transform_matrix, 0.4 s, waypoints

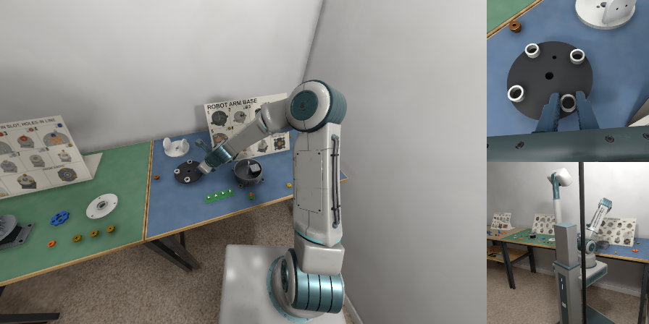R 488 376 51, 25 61 -75, 93 -37 0, 22. Base. Head 2 48. Camera 3 153 643, 67 2 -74, 4 -100 0
matrix: 0.278 0.928 0.249 0.488 0.698 -0.373 0.611 0.376 0.660 0.003 -0.751 0.051; gripper: 0.022
base: 0.000 0.000 0.000
head: 0.035 0.837

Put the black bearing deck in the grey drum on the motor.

matrix: 0.483 0.771 0.415 0.471 0.582 -0.637 0.505 0.374 0.654 -0.003 -0.756 0.070; gripper: 0.001
head: 0.034 0.835
